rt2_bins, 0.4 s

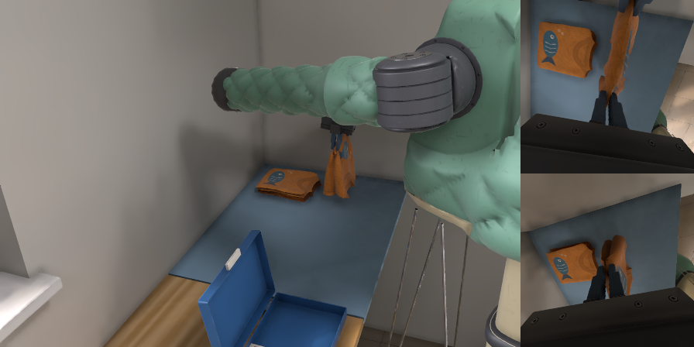R 759 -392 241, 13 6 -99, -89 -42 -14, 8. L 700 -267 241, 19 -8 -98, -90 -42 -14, 6. Base. Camera -431 1033 1008, 68 -57 -45, -66 -75 -5

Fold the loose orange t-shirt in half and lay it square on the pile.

0 146 137 119 127 129 128 236 145 137 119 126 127 130 238 128 128 128
